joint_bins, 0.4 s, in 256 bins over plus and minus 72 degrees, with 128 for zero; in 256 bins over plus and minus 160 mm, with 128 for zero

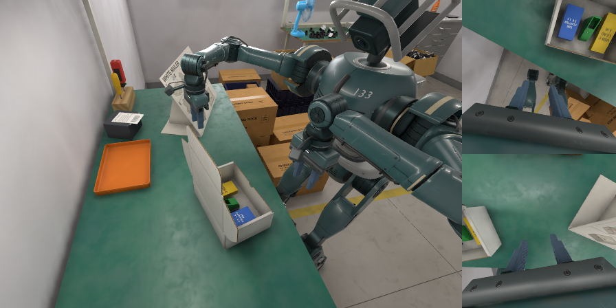R joints 98 55 -90 97 -84 96 -138, 475 -290 161, 0 0 -100, 0 -100 0, 45. L joints 100 41 -83 124 -76 97 -96, 341 123 184, -1 0 -100, 0 -100 0, 40. Torso joints 332. Base. Camera 729 382 632, -39 -64 -66, -87 49 3

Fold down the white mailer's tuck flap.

128 126 128 127 128 128 128 104 128 128 128 128 128 128 128 93 128 129 128 126
